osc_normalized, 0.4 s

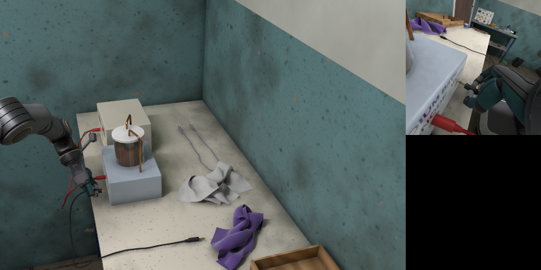R 460 259 25, 46 -5 -89, -11 -99 0, 2, tips 16 28 91, 15 48 91, 6 37 53. Base. Camera 406 -818 836, 29 82 -50, 95 -31 4

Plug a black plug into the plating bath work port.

[0.039, -0.001, 0.003, 0.000, 0.000, 0.000, 1.00, 0.002, 0.009, -0.003, 0.000, 0.000, 0.000, 0.000, 0.000, 0.000, 0.000, 0.000, 0.000]
